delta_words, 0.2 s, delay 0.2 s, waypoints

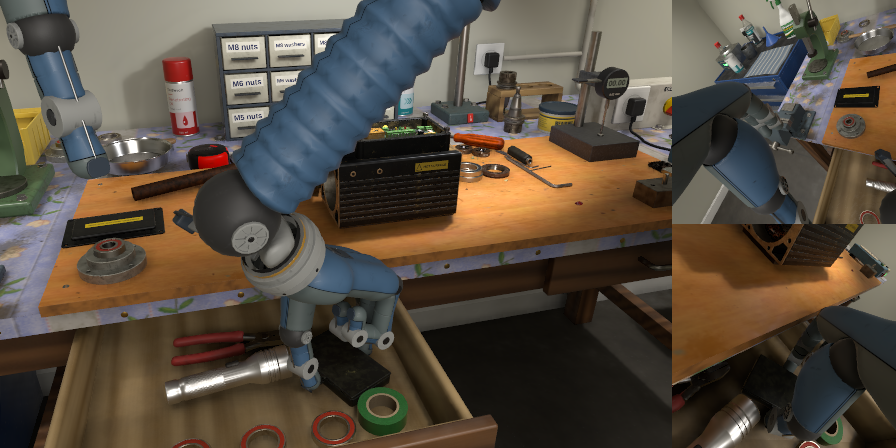R -1 500 583, 1 100 1, 75 -2 66, 45, tips 27 27 198, 26 124 200, 11 72 101, -19 69 90. L -260 130 422, 0 100 0, 86 0 -51, 154, tips 26 17 196, 37 -167 198, 7 -168 200, -22 -169 194. Camera 1207, 0 45 89, 100 1 0

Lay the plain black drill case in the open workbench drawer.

R up 4 ccw 1 open 7t500494500i500505500m500500500r500500500 L near 1 tipaway 0
